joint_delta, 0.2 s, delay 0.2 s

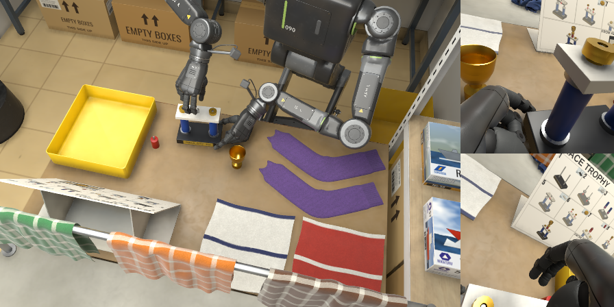R joints 124 51 -121 127 64 -62 80, 443 -177 192, 2 0 -100, 100 8 2, 41, tips 15 19 125, 24 75 125, 6 75 126, -10 40 66, -21 39 59. L joints 48 15 -91 109 -12 -76 141, 404 -123 18, 30 -70 -64, -92 -39 0, 61, tips 15 5 125, 15 -99 125, 6 -44 69, -10 -41 61, -22 -39 56. Torso joints 297. Base. Camera 1099 304 1173, -47 -26 -84, -50 87 1

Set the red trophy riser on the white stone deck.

R492577483392622641140499t500500500i500500500m500500500l500500500 L500501500501500500500499t500500500i500501500m500501505r500500504l500500503
